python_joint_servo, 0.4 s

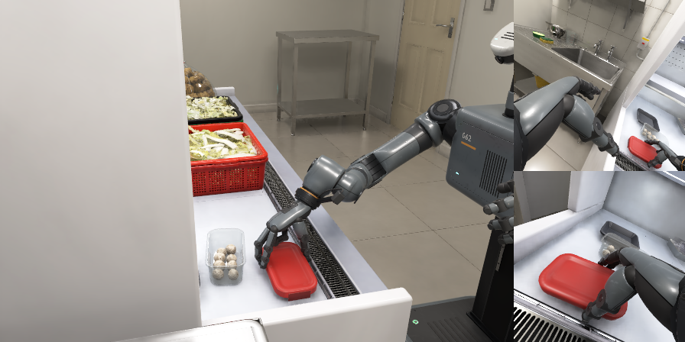R joints 56 12 -42 81 23 -76 62, 682 79 33, 4 26 -96, 100 0 4, 93, tips 16 -6 124, 29 104 124, 6 103 125, -13 40 58. L joints 0 58 59 117 -102 86 -114, 444 402 318, 59 -61 -53, -73 -69 -2, 96, tips 17 13 122, 29 -106 124, 6 -107 125, -18 -107 121. Torso joints 390. Camera 939 886 622, -21 -89 -40, -97 23 0
right.servo_j([0.978, 0.216, -0.736, 1.410, 0.404, -1.331, 1.086])
right.gripper.move(0.093)
right.move_thumb(0.016, -0.006, 0.124)
right.move_index(0.029, 0.104, 0.124)
right.move_middle(0.006, 0.103, 0.125)
right.move_ring(-0.013, 0.040, 0.058)
left.servo_j([0.003, 1.018, 1.021, 2.041, -1.776, 1.510, -1.996])
left.gripper.move(0.096)
left.move_thumb(0.017, 0.013, 0.122)
left.move_index(0.029, -0.106, 0.124)
left.move_middle(0.006, -0.107, 0.125)
left.move_ring(-0.018, -0.107, 0.121)
torso.move(0.390)

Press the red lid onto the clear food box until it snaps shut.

right.servo_j([1.013, 0.243, -0.686, 1.464, 0.348, -1.342, 1.122])
right.gripper.move(0.079)
right.move_thumb(0.019, 0.032, 0.125)
right.move_index(0.027, 0.083, 0.128)
right.move_middle(0.006, 0.083, 0.125)
right.move_ring(-0.013, 0.041, 0.057)
